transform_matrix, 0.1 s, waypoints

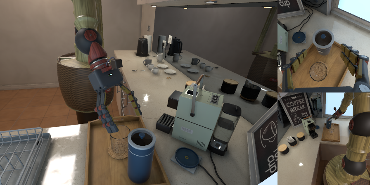R 632 -392 212, 61 -10 -79, -15 -99 1, 106. Camera 856 -714 520, -44 77 -47, 85 52 5
matrix: 0.779 -0.153 0.608 0.632 -0.117 -0.988 -0.100 -0.392 0.616 0.007 -0.787 0.212; gripper: 0.106

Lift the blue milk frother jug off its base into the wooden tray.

matrix: 0.784 -0.149 0.602 0.619 -0.116 -0.989 -0.094 -0.390 0.609 0.004 -0.793 0.233
